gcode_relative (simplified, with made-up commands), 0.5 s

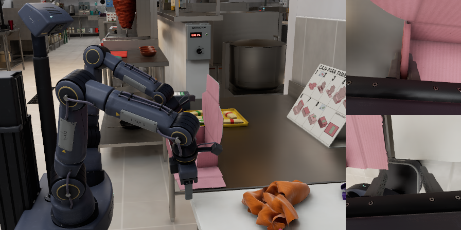R 424 -336 845, 7 38 -92, 4 -93 -38, 62. L 512 118 828, 53 1 -85, 1 -100 0, 9. Base. Camera 293 -1348 1366, 9 95 -28, 99 -10 -2

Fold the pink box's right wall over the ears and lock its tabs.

T1 G91 G1 X-2.1 Y8.6 Z-44.7 A0.7 B-0.1 C-1.8 S62.4
T2 G91 G1 X-0.6 Y-0.1 Z-3.0 A0.0 B0.0 C0.0 S0.0
